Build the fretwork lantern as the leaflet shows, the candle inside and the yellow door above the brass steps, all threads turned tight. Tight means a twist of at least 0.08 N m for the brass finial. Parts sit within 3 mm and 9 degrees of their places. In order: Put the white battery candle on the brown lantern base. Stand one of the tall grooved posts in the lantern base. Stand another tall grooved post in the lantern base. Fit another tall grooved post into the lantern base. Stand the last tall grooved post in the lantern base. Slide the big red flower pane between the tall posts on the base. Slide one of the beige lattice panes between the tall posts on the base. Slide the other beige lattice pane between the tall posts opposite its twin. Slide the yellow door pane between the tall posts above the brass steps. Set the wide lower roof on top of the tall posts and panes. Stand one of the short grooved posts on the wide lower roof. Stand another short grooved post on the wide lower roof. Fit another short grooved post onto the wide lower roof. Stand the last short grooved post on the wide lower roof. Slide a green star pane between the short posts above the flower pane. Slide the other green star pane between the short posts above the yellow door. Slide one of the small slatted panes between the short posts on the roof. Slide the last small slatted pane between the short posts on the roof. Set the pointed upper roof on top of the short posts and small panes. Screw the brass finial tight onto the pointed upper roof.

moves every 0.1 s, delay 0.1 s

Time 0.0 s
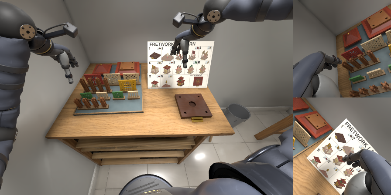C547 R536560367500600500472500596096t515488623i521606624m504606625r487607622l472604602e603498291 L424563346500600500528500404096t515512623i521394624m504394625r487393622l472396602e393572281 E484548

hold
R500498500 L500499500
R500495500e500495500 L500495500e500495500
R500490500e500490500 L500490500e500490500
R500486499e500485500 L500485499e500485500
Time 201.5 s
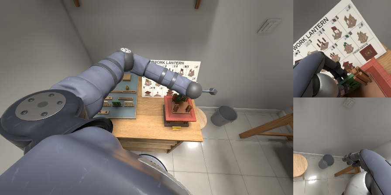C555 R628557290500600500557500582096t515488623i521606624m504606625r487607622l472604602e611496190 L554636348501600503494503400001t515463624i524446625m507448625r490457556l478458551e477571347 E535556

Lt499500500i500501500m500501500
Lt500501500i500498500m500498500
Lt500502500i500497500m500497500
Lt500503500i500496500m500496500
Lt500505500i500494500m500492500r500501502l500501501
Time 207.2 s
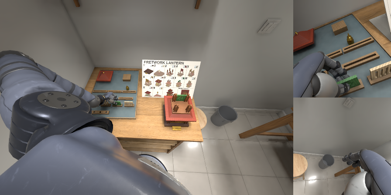C555 R628557290500600500557500582096t515488623i521606624m504606625r487607622l472604602e611496190 L442674359530595501505500400003t515463625i524445626m506444626r490460566l479461560e394558323 E535556

Lt502484496i499503498m500507498r500500497l501500498
Lt502481494i498505497m499509497l501500497
L500499500i498507497r500500497
L500493500t501484494r500500497l501500497
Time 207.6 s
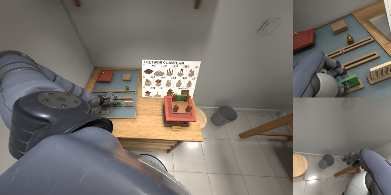C555 R628557290500600500557500582096t515488623i521606624m504606625r487607622l472604602e611496190 L442674359530595501505500400001t515460625i524444625m507444626r490460564l479461558e394558323 E535556

L500484500r500500497
L501474499r500500497l501499498
L503465498r500500497l500500498
Re500500499 L511457497e483478477
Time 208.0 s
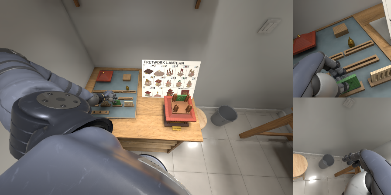C555 R628557290500600500557500582096t515488623i521606624m504606625r487607622l472604602e611496190 L442667359530595501505500400001t514460625i523444625m506444626r490460560l480461555e391553319 E535556

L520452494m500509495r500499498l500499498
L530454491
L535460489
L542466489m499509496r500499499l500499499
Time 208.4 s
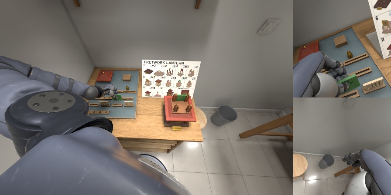C555 R628557290500600500557500582096t515488623i521606624m504606625r487607622l472604602e611496190 L450648357530595502506500400001t515460625i523444625m506444625r490459558l479460552e385545311 E535556

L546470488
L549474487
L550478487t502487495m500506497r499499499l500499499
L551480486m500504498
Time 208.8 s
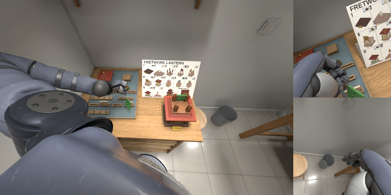C555 R628557290500600500557500582096t515488623i521606624m504606625r487607622l472604602e611496190 L469635352530595501505500400000t515455623i523447624m506448624r490459557l479459551e387547315 E535556

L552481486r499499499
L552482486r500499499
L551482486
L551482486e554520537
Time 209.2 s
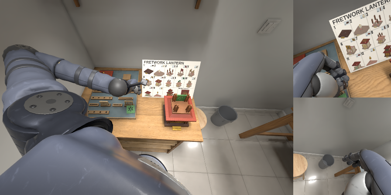C555 R628557290500600500557500582096t515488623i521606624m504606625r487607622l472604602e611496190 L491626345530595501505500400000t515455623i523447624m506448624r490458556l478458551e401558330 E535556

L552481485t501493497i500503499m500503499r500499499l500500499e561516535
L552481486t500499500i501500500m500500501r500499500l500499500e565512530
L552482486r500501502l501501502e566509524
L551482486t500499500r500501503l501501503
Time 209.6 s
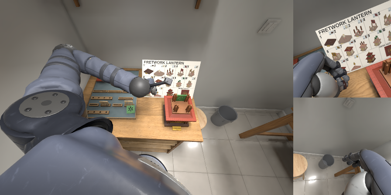C555 R628557290500600500557500582096t515488623i521606624m504606625r487607622l472604602e611496190 L513618339530595501505500400000t515455623i523446625m506447625r490457555l478458550e426565345 E535556

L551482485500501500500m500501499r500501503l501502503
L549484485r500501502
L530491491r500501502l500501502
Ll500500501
